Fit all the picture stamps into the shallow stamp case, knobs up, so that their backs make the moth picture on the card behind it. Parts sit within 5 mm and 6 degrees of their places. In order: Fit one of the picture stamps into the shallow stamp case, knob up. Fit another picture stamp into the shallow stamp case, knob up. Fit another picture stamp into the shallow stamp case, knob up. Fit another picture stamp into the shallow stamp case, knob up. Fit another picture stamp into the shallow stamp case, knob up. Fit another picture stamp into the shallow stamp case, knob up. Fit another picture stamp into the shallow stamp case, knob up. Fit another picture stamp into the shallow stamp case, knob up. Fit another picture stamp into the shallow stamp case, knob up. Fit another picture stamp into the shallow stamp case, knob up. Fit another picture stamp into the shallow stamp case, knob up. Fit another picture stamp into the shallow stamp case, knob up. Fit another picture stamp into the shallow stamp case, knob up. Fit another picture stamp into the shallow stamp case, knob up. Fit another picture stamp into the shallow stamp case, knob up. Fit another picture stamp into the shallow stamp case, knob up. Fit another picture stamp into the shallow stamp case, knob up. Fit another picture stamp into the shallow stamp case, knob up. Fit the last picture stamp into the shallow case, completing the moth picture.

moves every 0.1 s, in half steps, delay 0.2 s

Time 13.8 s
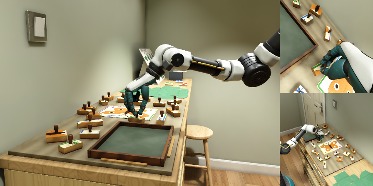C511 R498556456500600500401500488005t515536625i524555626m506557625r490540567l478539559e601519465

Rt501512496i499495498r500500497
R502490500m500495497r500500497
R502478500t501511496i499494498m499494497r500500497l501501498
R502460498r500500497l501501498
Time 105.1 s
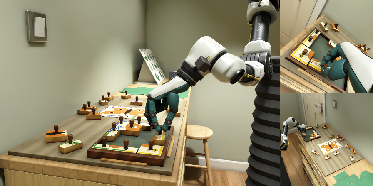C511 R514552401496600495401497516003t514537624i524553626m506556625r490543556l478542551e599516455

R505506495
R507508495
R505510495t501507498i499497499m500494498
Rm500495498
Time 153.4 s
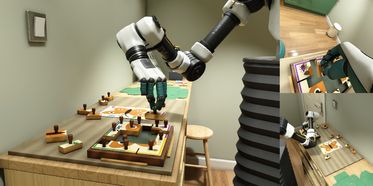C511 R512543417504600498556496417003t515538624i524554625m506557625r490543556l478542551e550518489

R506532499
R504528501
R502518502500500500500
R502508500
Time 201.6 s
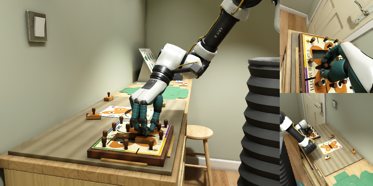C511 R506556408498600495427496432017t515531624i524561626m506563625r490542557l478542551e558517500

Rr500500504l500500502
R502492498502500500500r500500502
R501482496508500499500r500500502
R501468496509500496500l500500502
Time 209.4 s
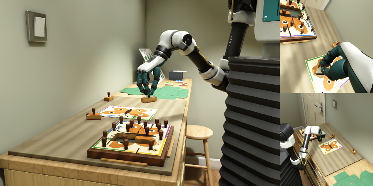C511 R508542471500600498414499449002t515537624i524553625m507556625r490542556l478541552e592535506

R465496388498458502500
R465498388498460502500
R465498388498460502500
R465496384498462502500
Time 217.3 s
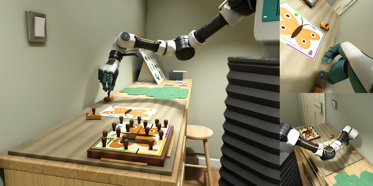C511 R465548526490599502468498405027t515526624i524567626m506567625r490540566l478539560e555501551

R491514565502502502500
R496512533
R501510514
hold
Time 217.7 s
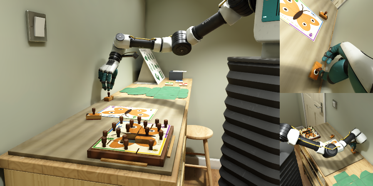C511 R462551543488599502466498406027t515526624i524567626m506567625r490540566l478539560e551495553

hold
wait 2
R504498497i500498500m500499500
R502508498t500504500i500494500m500495500
R502518498i500494500
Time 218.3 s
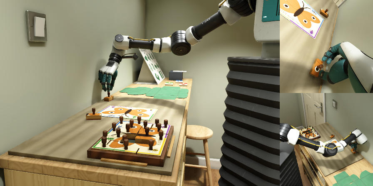C511 R462552544488599503466499406027t515526624i524567626m506567625r490540566l478539560e550495552

R502520498i500494499m500495500
R504516497t499504500i500494499m500495500
R504508497i500494500m500495500
Rt500504500m500495500
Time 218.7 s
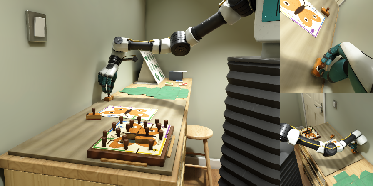C511 R461555544489599503466499406018t516529624i524561626m506562625r490540566l478539560e549496550

R504496499t500504500i500495500m500495500
Rt500504500i500494500m500495500
Rt500504500m500495500
Rt500502499i499498499m500499499
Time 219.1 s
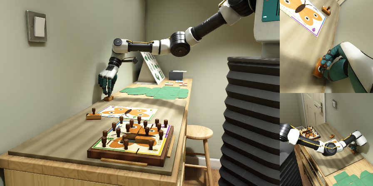C511 R461557544489599503466499406008t515533624i524555626m506556625r490540566l478539560e549496549

Rt501507498i498498498m500498498r500500498l501501499
R504494499t501511496i498496497m500496497r500500497l501500497
R504482497
R504468497t501511497i499494498m500494498r500500497l501500497
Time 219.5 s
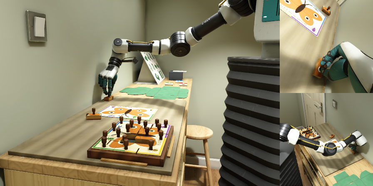C511 R461557544489599503466499406005t515534624i524553626m506555625r490540566l479539560e549496549

R504450497t501510497r500500497l501500497
R508440497500502500500
R515436495500508500500m499494497r500500497l500500498
R524446489500514500500
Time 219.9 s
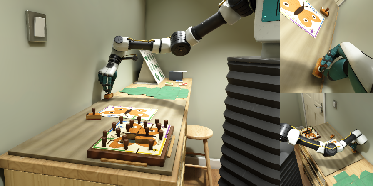C511 R461552544488599503466499406003t515536624i524553625m506555626r490540562l479539556e550495552

R532462476500526500500r500501497l500500498
R530482462498536500500
R513494451498538500500
R491496453498534500500r500501498l500501499
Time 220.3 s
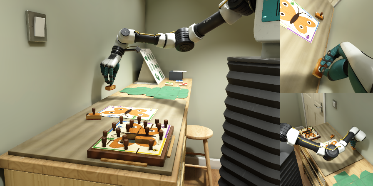C511 R465542543489599505457499410003t515536624i524553625m506555625r490540559l479539554e558489563

R481496463498524500500
R482496477500516502500
R490498490r499501499l500501499
hold
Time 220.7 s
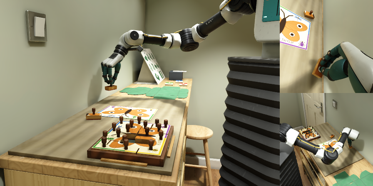C511 R465542534490599506438498421003t515536624i524553625m506554625r490541557l479540552e562491565

hold
R504496499
hold
B500503504
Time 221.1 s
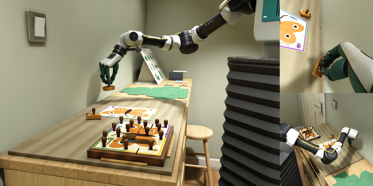C511 R463542533489599507436498423003t515536624i524553625m506554625r490542556l478541551e561494563

B500511516
B499524534
B498535550
B498544562
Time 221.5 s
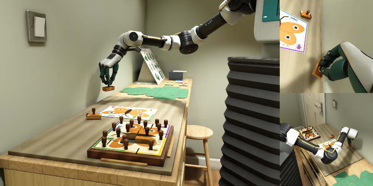C511 R463542532489599506436498423003t515536624i524552625m506554625r490542556l478541551e561493561

B497549569
B497549569
B497545564
B498538555
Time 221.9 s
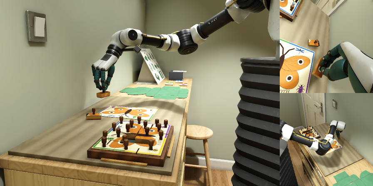C511 R464542486488599505451498413003t515536624i524552625m506554625r490542556l478541551e555493534

B499527540
B499514521
hold
hold
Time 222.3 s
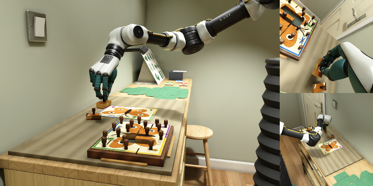C511 R470542449488599503464499407003t515536624i524552625m506554625r490542556l478541551e553493508

hold
hold
hold
hold
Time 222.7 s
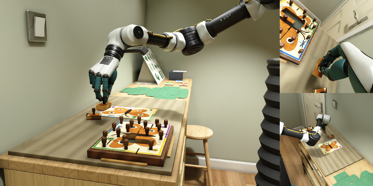C511 R471542445488599502466498406003t515536624i524552625m506554625r490542556l478541551e553494506

hold
hold
R502498500
R507498493500506500500
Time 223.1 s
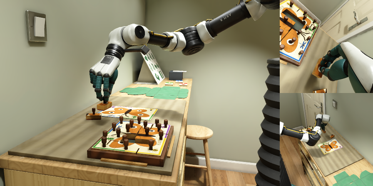C511 R472542444488599503466498406003t515536624i524552625m506554625r490542556l478541551e553493506

R513496483500514500500
R524496467498526498500
R534496451498538498500
R545498433498554498500
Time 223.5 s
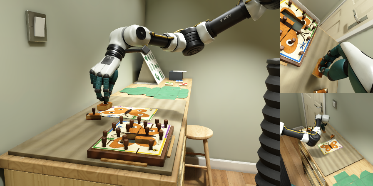C511 R472542443488599503462498407003t515536624i524552625m506554625r490542556l478541551e554494507

R549496422496564499500
R552496415496570499500
R552496417498570500500
R554496417500570500500
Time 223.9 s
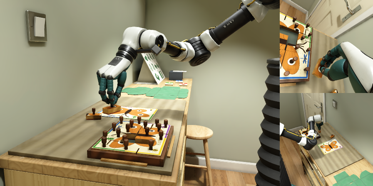C511 R480542432491599505434497424003t515536624i524552625m506554625r490542556l478541551e560507500

R554496417500570500500
R554498415500572498500
R554498417502570500500
R551498424502564500500
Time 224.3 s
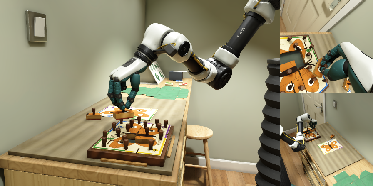C511 R490542416494600506407496463003t515536624i524552625m506554625r490542556l478541551e573525469

R545498433504556501500
R534502451502542502500t500510497i499496499m500494497r500501500l500501500
R524510465502530502500
R515524483502516500500
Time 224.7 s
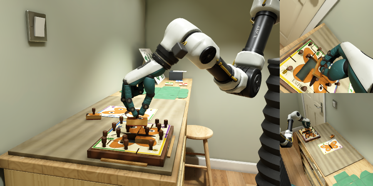C511 R500542401497600508400497506003t515536624i524552625m506554625r490542556l478541551e584526440

R507532493
R504534499
R502524502
R502512502
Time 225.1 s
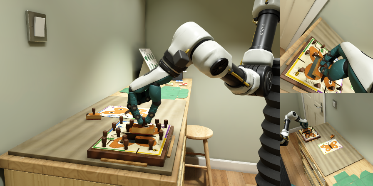C511 R503546397498599510402497520003t515536624i524552626m506554625r490543556l478542551e588525434

R502502500
hold
hold
hold
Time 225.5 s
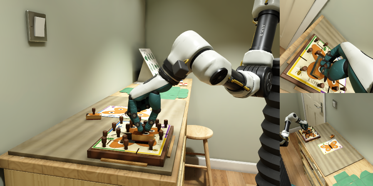C511 R503550397499599510402497520003t515536624i524552626m506554625r490543556l478542551e589525435

R502496502498502500500
R502498502494502503500
R502500502494502503500
R502504502496502503500
R502504502
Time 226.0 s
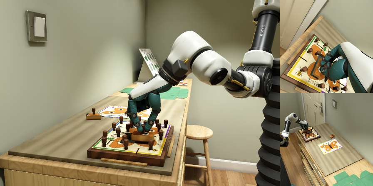C511 R503550397498600508402496521003t515536624i524552626m506554625r490543556l478542551e589526435

R502506500
R502506500
R504508499
R504508499
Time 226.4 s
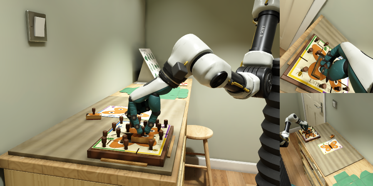C511 R503552397497600507403496522003t515536624i524552626m506554625r490543556l478542551e589526436

R506506499
R508506499
R508508499
R506508499
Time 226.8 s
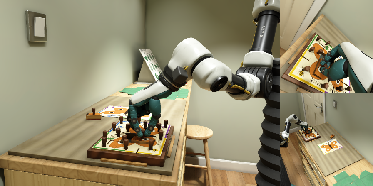C511 R503554397497600507402496522003t515536624i524552626m506554625r490543556l478542551e590526436

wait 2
Rt500508497
Rt500503499i499499499m500498499
Rt500499500i500501500m500501500
Rt500497500i500503500m500503500
Rt500495500i500505500m500505500
Rt500489500i499511499m500512500r500498503l501498502
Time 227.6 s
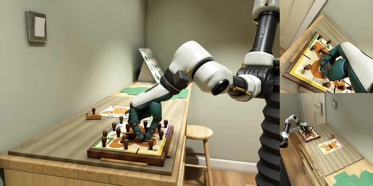C511 R503556396497600507402496522004t515535624i524553625m506555625r490543556l478542551e590527436

Rt500493501i500516500m500512500r500497504l500499503
Rt500496500i500510500m500507500r500498506l501498506
Ri500504500l500500504
Ri500499500m500499500
